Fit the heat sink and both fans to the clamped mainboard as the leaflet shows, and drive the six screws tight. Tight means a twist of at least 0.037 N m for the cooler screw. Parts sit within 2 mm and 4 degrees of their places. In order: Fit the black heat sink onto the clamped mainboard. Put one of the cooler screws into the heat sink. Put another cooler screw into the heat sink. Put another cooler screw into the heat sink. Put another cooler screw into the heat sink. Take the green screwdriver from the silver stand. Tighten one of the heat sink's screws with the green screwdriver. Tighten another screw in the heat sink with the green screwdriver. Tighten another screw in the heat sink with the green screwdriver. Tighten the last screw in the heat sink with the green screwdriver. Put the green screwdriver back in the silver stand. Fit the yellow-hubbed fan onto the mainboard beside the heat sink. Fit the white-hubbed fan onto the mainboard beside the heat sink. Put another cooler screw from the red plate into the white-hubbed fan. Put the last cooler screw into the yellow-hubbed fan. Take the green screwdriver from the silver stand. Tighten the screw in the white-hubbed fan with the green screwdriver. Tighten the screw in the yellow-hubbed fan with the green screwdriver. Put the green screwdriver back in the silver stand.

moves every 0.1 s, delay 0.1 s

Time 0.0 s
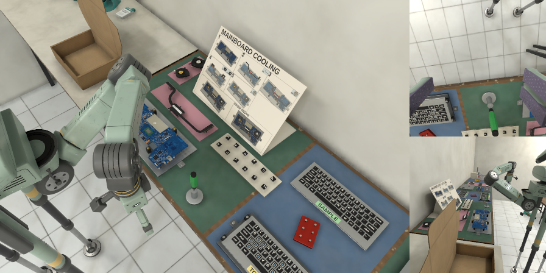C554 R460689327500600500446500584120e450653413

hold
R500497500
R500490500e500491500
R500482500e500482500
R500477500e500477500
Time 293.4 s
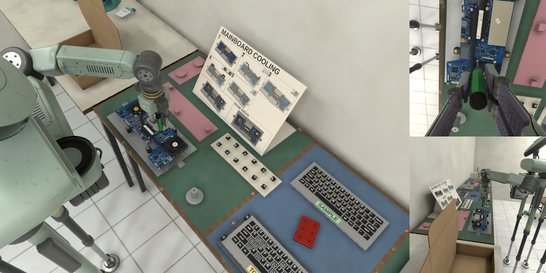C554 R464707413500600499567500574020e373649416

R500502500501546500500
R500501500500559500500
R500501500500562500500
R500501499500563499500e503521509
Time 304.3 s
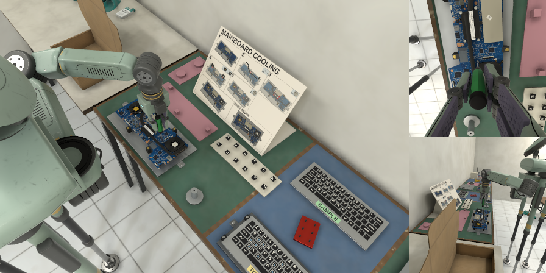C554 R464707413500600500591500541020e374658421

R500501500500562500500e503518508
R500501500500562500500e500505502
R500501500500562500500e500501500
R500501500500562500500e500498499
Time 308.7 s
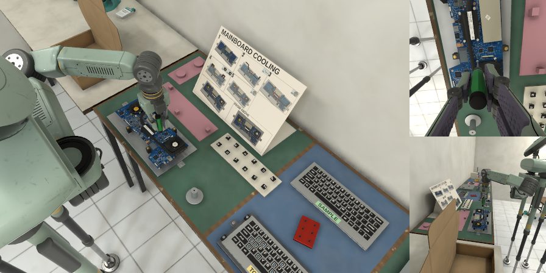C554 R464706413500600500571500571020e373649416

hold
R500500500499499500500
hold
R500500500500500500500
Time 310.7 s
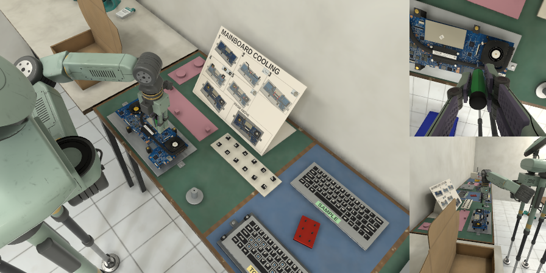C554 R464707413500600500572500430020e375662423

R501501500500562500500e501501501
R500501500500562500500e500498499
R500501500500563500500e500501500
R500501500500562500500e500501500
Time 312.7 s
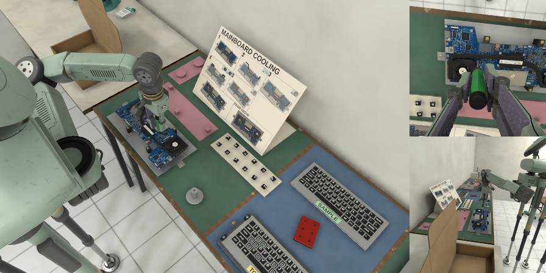C554 R464707412500600500427500569020e375661422

R500498500500452500500e495472487
R500500500500441500500
R500500500500439500500e498483491
R500500501500439500500e499498499
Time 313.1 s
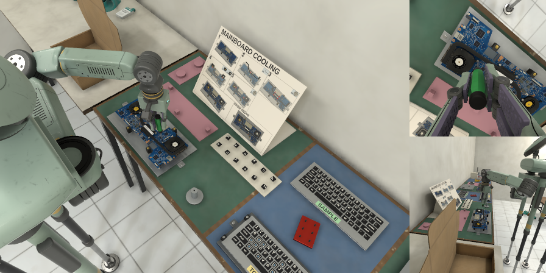C554 R464706412500600500400500500020e374651417

R501500501500440500500e500502501
R500500500500438500500e500500500
R500500500500438500500e500502501
R500499500500438500500e499502501
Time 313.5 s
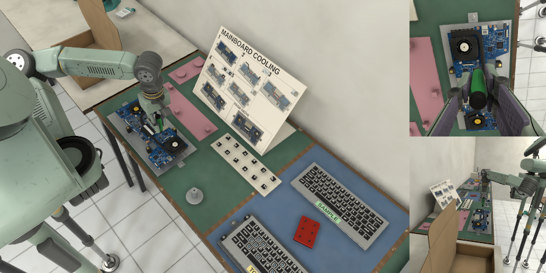C554 R464706412500600500434500425020e374652418

R500500501500438500500e500499499
R500500500500438500500e500499499
R500500500500439500500e500498499
R500500500500439500500e500498499
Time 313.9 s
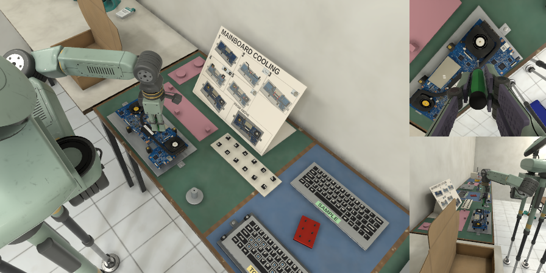C554 R464706413500600500514500401020e374652418

R500500500500439500500e500501500
R499500500500438500500e500503501
R499500500500439500500e500499499
R500500500500439500500e500500500
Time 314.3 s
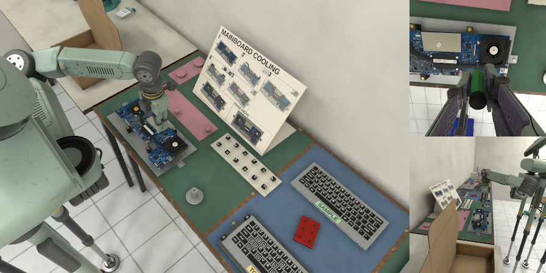C554 R464706413500600500585500447020e373652417

R500500500500439500500e501503502
R500500500500438500500e500500500
R499500500500438500500e500497498
R499500499500437500500e500497498
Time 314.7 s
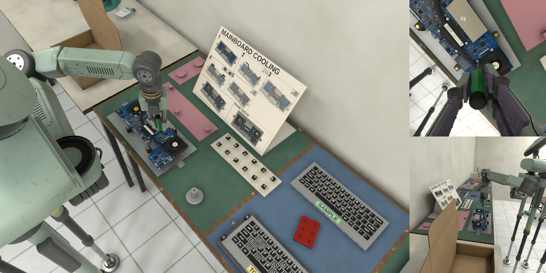C554 R464707413500600500596500529020e373651417

R500499500500443500500
R500500500499463500500
R500500500499484500500e500494496
hold
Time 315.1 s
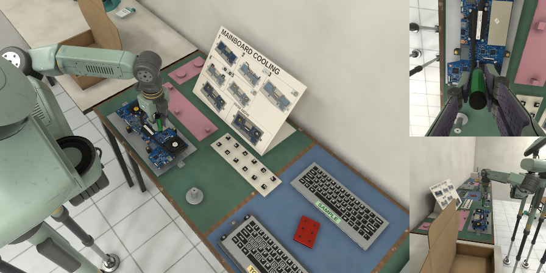C554 R463706412500600500566500575020e373648415

hold
R500502500
R500504500501504500500
R500504500501523500500
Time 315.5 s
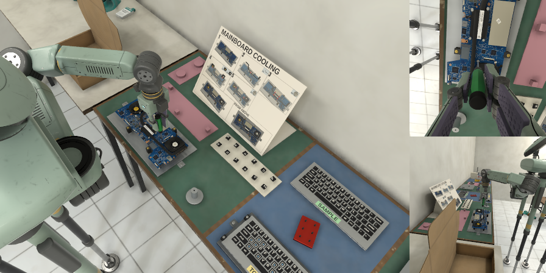C554 R463707413500600500567500574020e373649416

R500502500500544500500
R500501500500556500500e504533517
R500501501500560500500
R500501500500560500500e504522510
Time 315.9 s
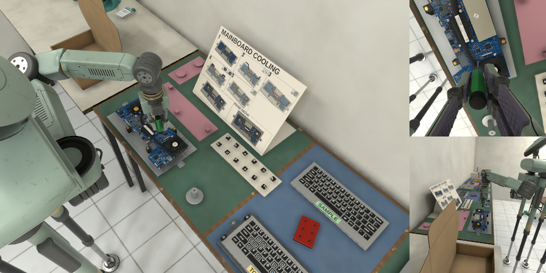C554 R464707413500600500599500514020e375659421

R501501500500560500500e503513506
R500501500500559500500e500501500
R500501500500560500500e500500500
R500501500499559500500e499500500
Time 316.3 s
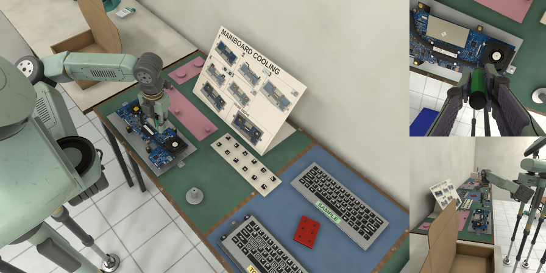C554 R464707413500600500577500437020e375662422

R501501500500560500500e500499500
R501501500500558500500e501502501
R500501500500559500500e499499499
R500501500500558500500e500501500
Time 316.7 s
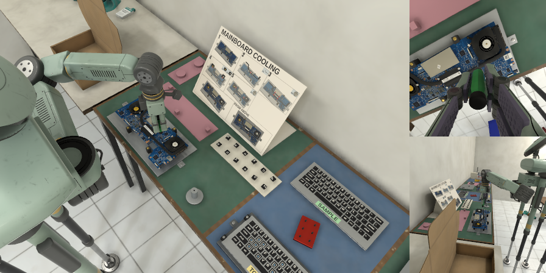C554 R464707413500600500505500400020e375662423

R500501500500559500500e500500500
R500501500500560500500e500498499
R500501500500560500500e500501500
R500501500500560500500e500501500
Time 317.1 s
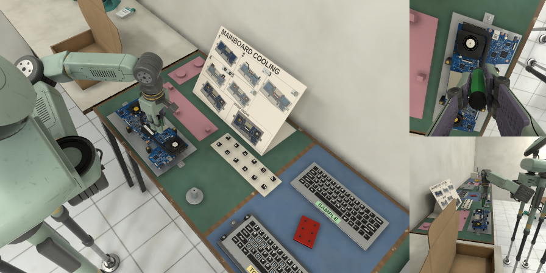C554 R464707413500600500429500429020e375662423

R500501500500559500500e501502501
R500501500500558500500e500500500
R500501499500559500500e500498499
R500501499500560500500e501500500
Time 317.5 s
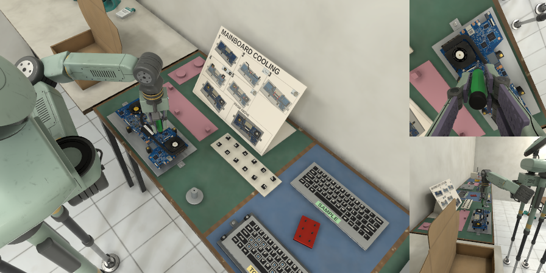C554 R464707412500600500400500504020e375662423

R500501500500557500500e499498499
R500500500500498500500e500500500
hold
hold
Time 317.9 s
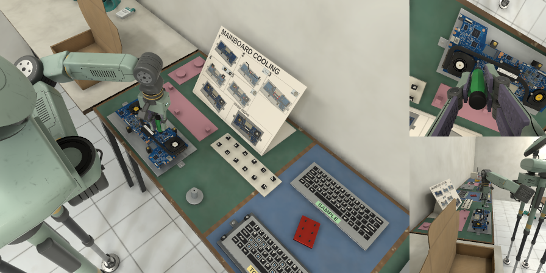C554 R464708412500600500403500524020e375662423

hold
hold
R500496500500499500500
R500493500
R500491500500499500500
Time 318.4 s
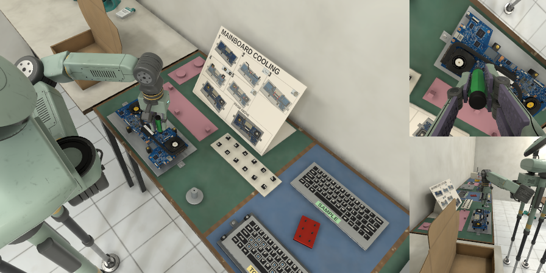C554 R464707412500600500403500523020e375662422

R499490501500495500500
R496497506500477500500
R492500512500456500500
R489500514500444500500
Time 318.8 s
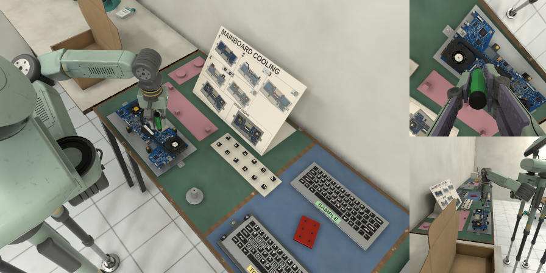C554 R462705415500600500400500493020e373657420

R489499515500440500500
R489500515500440500500e489488486
R489500516500441500500e491500493
R489500515500440500500e491502494
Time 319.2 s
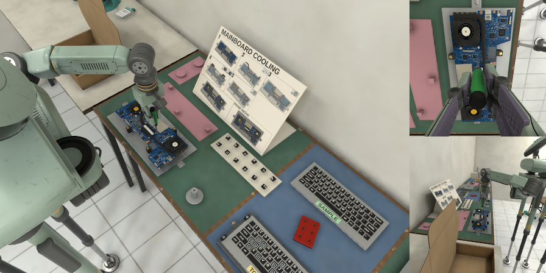C554 R458705421500600500439500421020e368652414

R489500515500440501500e492500494
R489500514500442501500e493497492
R489500515501441500500e493499493
R489500515501441500500e493498493
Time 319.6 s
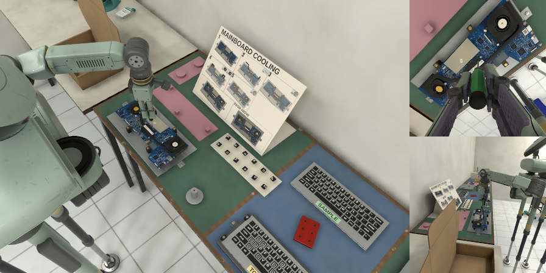C554 R453705427500600500517500401020e365652411

R490500515500440500500e494500495
R490500515500441500500e494499494
R489500515500440500500e494502495
R489500515501441500500e495499494
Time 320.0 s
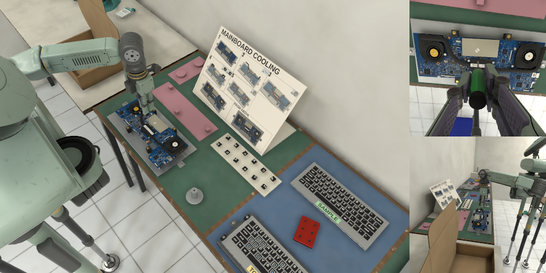C554 R449705433500600500585500447020e362652408

R489500515500441500500e495504497
R489500515500441501500e496499496
R490500514500442501500e497499497
R489500514501440501500e497496495
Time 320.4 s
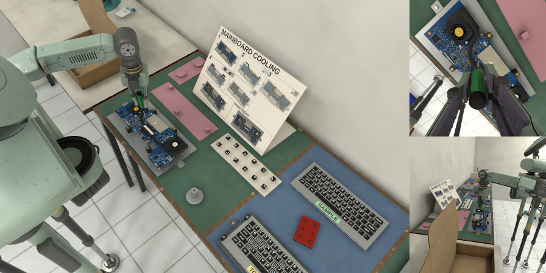C554 R444705439500600500596501526020e361652407

R489500515501440500500e496501496
R489500515500440500500e496500496
R490500515500442500500e498497496
R491501513500448500500e498502499
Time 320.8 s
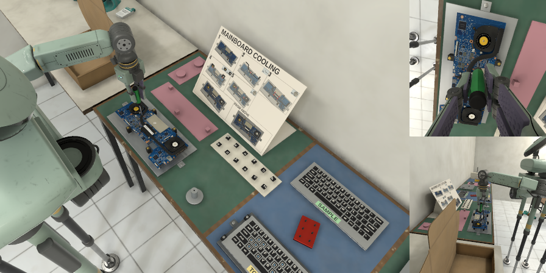C554 R440705445500600499545501589020e359651405

R493503511501457500500e498502499
R496503506500474500500
R498501502
R500499500500498500500
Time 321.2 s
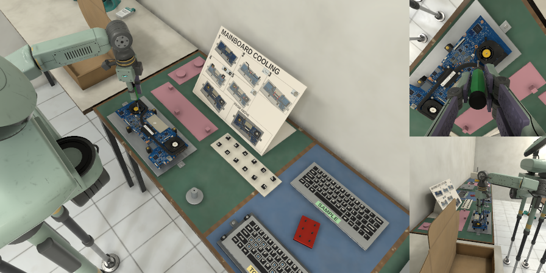C554 R438706448500600500505500600020e359652405

hold
hold
hold
R500502499
R500504499500504500500
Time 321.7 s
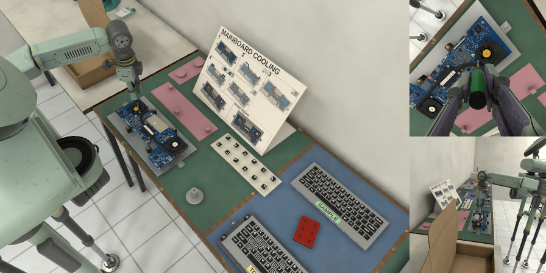C554 R438706448500600500505500600020e359651405

R500504500500525500500
R500502501500547500500
R500501501500560500500
R500502500500564500500
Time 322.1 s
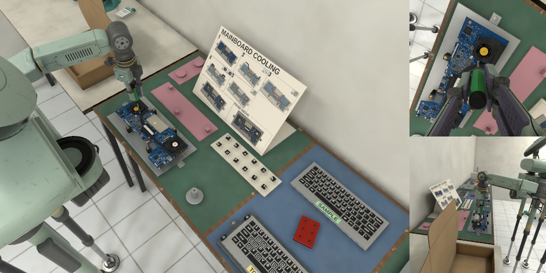C554 R438707448500600500557500582020e358658407

R500502500500563500500e500514506
R500502500500563500500e500510504
R500502501500563500500e501504502
R500502501500564500500e501501501
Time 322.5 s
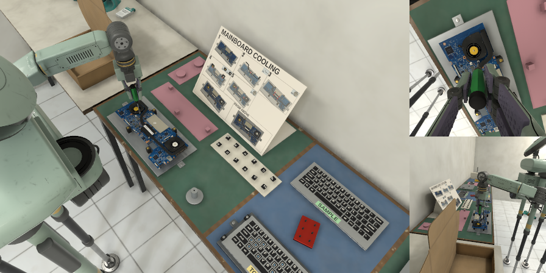C554 R438707448500600500600500508020e358662409

R500501501500563500500e501498500
R501501500500561500500e500497499
R500501500500546500500
R500501500500531500500
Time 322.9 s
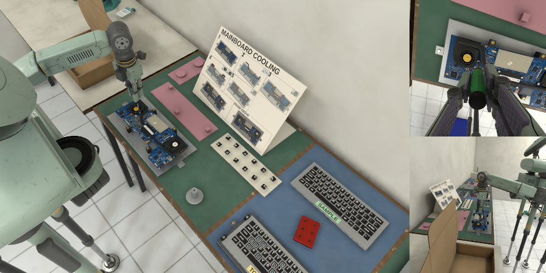C554 R438707448500600500574500433020e358662409

R500501500499523500500
R500501500499521500500e501501501
R500501500500521500500e500492497
R501501500500523500500e500492497
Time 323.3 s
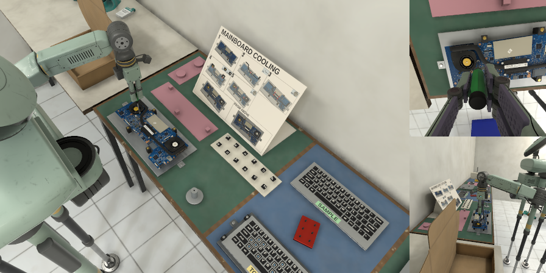C554 R438707448500600500550500413020e358662409

R501501500500537500500
R501501500500553500500e500500500
R500501500500561500500
R500501499500563500500e500497499
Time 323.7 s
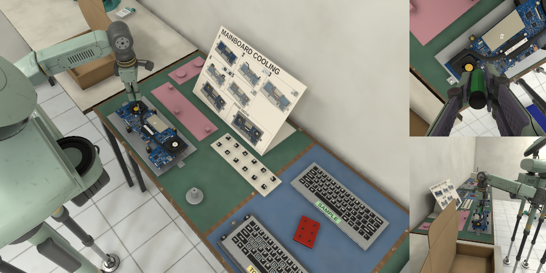C554 R438707448500600500487500401020e358662409

R501501499499563500500e500502501
R500501499499563500500e501495499
R500501499500564500500e500503501
R500501500500564500500e500500500
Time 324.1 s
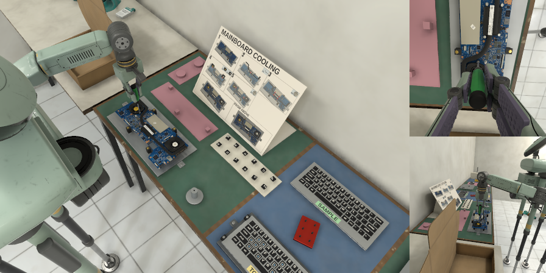C554 R439707448500600500415500447020e358662409

R500501500500565500500e500502501
R500501500500559500500e500500500
R500499500500536500500
R500497500500507500500
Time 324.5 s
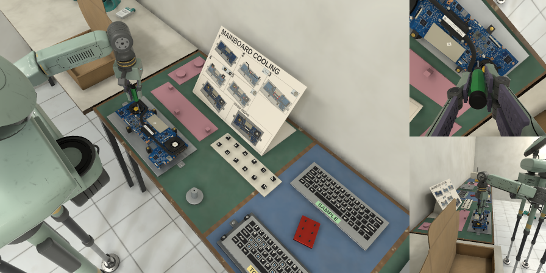C554 R438707448500600500402500520020e358662409

R500496500500475500500e500485494
R500497500500452500500
R500499501500441500500
R501500501500439500500e502482493
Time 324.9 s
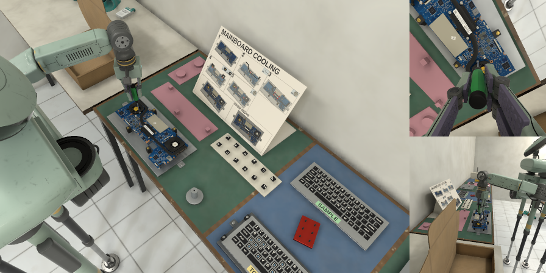C554 R438706448500600500406500467020e359655407

R500500501500439500500e501492497
R500500500500438500500e500497498
R499500501500438500500e499502500
R500500500500439500500e500498499
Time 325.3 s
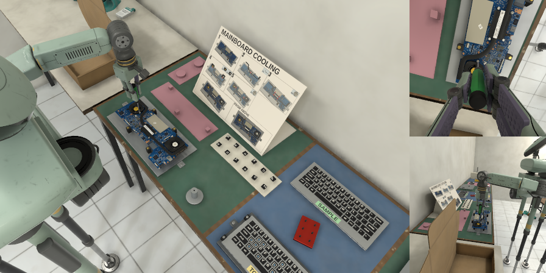C554 R438706448500600500464500407020e359653406

R500500500500439500500e500500500
R499500500500438501500e500502501
R499500501500438500500e500501500
R499500500500438500500e500501500
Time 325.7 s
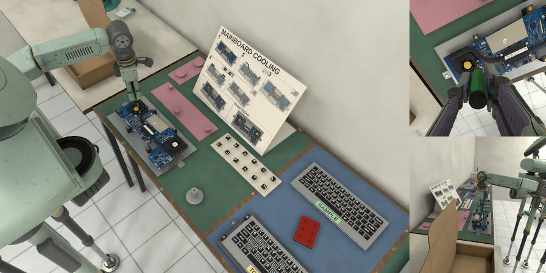C554 R438706448500600500547500412020e359653406

R499500500500439500500e500498499
R500500500500439500500e500500500
R500500500500438501500e500497499
R500500499500439500500e500504501
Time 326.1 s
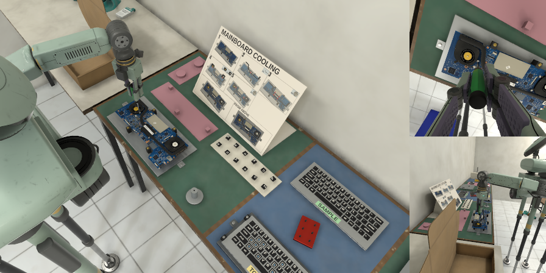C554 R438706448500600500598500478020e359652405

R500499499500438500500e500498499
R499500499500439500500e499502500
R499500499500438501500e501495498
R500501499500439500500e501496498
